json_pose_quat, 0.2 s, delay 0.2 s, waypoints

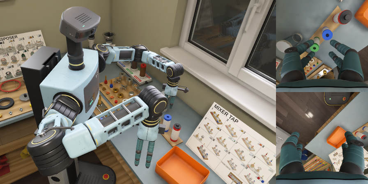R 401 -267 402, 0 0 -100, 0 100 0, 112, tips 19 -66 131, 19 66 131, -19 66 131, -19 -66 131. L 481 225 205, 1 0 -100, -9 -100 0, 39, tips 19 28 131, 19 -28 131, -19 -28 131, -19 28 131. Base. Camera 412 -782 1061, -9 77 -63, 98 17 8
{"right": {"position": [0.401, -0.267, 0.402], "rotation": [0.001, 0.000, -1.000, -0.001], "gripper": 0.112, "thumb": [0.019, -0.066, 0.131], "index": [0.019, 0.066, 0.131], "middle": [-0.019, 0.066, 0.131], "ring": [-0.019, -0.066, 0.131]}, "left": {"position": [0.481, 0.225, 0.205], "rotation": [0.000, 0.999, -0.046, 0.006], "gripper": 0.039, "thumb": [0.019, 0.028, 0.131], "index": [0.019, -0.028, 0.131], "middle": [-0.019, -0.028, 0.131], "ring": [-0.019, 0.028, 0.131]}, "base": [0.000, 0.000, 0.000]}

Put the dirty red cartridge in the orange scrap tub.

{"right": {"position": [0.401, -0.268, 0.401], "rotation": [0.000, -0.001, -1.000, 0.000]}, "left": {"position": [0.412, 0.329, 0.204], "rotation": [-0.001, 0.999, -0.045, 0.002], "middle": [-0.019, -0.027, 0.131], "ring": [-0.019, 0.027, 0.131]}}
